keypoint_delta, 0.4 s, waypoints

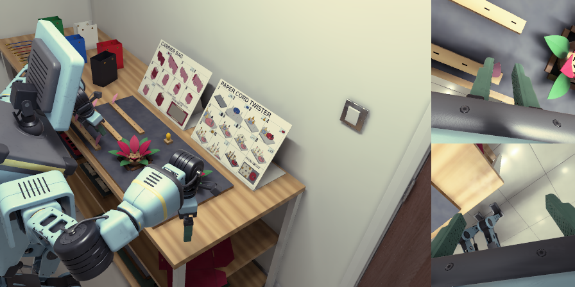R -20 854 739, 0 100 0, 25 0 -97, 110. L -394 962 1290, 26 92 30, 77 -1 -64, 26. Base. Camera 1062, 5 61 79, 100 -9 0

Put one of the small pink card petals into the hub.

R500500500500500500500500500 L485510510510498483523498496 B500500500
